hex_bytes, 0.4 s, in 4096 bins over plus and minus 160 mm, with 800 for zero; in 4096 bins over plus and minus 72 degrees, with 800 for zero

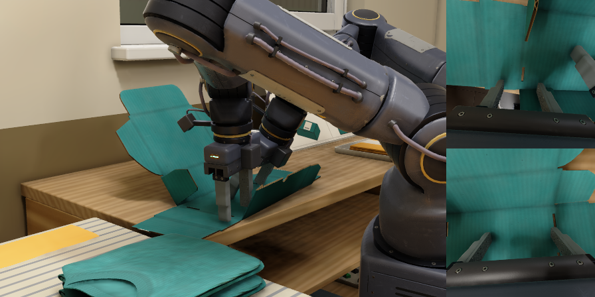R 49 308 1134, -41 88 25, 53 0 85, 110. L 23 303 970, 5 100 8, 53 -10 84, 60. Base. Camera 326, 0 20 98, 100 -1 0

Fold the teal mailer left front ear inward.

800800800800800800000A887F080E800800800451800800800
